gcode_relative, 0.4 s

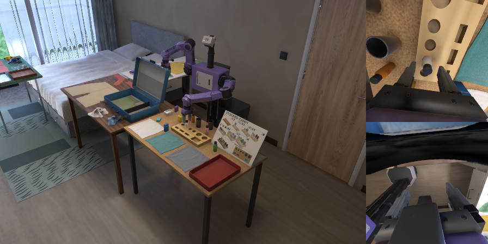R 179 -485 1111, 0 0 -100, 0 -100 0, 94. L 491 116 918, 0 0 -100, 99 -10 0, 55. Base. Camera 2105 1611 2207, -62 -59 -51, -69 72 1

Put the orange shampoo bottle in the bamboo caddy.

T2 G91 G1 X-51.1 Y-18.2 Z31.2 A0.2 B0.0 C-0.1 S58.0
